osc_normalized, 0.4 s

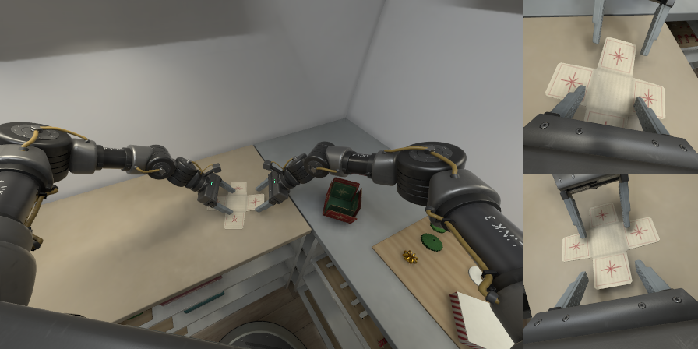R 563 84 831, -10 66 -74, 99 15 0, 84. L 548 191 817, 10 -67 -74, -99 -15 0, 87. Base. Camera 129 12 1425, 68 10 -73, 14 -99 0

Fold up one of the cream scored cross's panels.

[-0.006, 0.000, -0.080, 0.000, 0.000, -0.013, -0.53, 0.000, 0.000, 0.000, 0.000, 0.000, 0.000, -0.59, 0.000, 0.000, 0.000]
